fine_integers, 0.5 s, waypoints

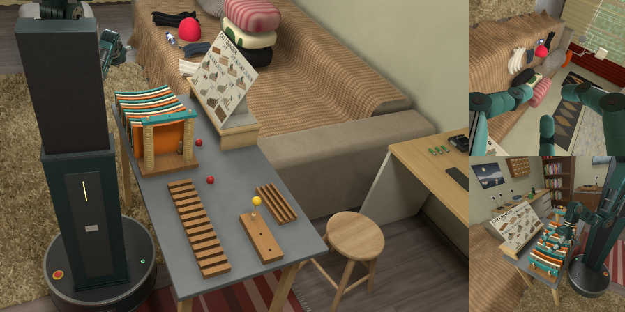R 483 -180 1089, 90 -24 -36, 32 -19 93, 39, tips 0 -28 152, 24 14 152, -24 14 152. Base. Camera -1256 -129 2014, 70 -27 -66, -26 -96 11
48317,-18043,108885,16927,11701,9191,3932,0,-2788,15239,2445,1411,15232,-2405,1388,15209,0,0,0

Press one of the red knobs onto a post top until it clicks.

48300,-17987,101642,16917,11708,9181,3970,0,-2859,15238,2477,1443,15230,-2438,1392,15219,-8,0,2
